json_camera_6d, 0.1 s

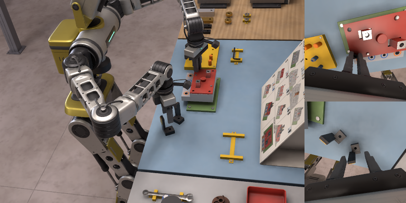R 58 51 1546, 12 75 65, 30 59 -75, 50. L 193 -144 1745, 12 75 65, -60 58 -55, 12. Base. Camera 2017, -12 -75 -65
{"right": {"position": [0.058, 0.051, 1.546], "rotation": [0.945, -0.286, 0.157, 0.303, 0.592, -0.747], "gripper": 0.050}, "left": {"position": [0.193, -0.144, 1.745], "rotation": [0.794, 0.321, -0.516, -0.595, 0.581, -0.555], "gripper": 0.012}, "base": [0.000, 0.000, 0.000]}

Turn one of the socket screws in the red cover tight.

{"right": {"position": [0.058, 0.051, 1.546], "rotation": [0.945, -0.286, 0.157, 0.303, 0.592, -0.747], "gripper": 0.050}, "left": {"position": [0.193, -0.144, 1.745], "rotation": [0.498, 0.521, -0.693, -0.858, 0.411, -0.308], "gripper": 0.000}, "base": [0.000, 0.000, -0.001]}
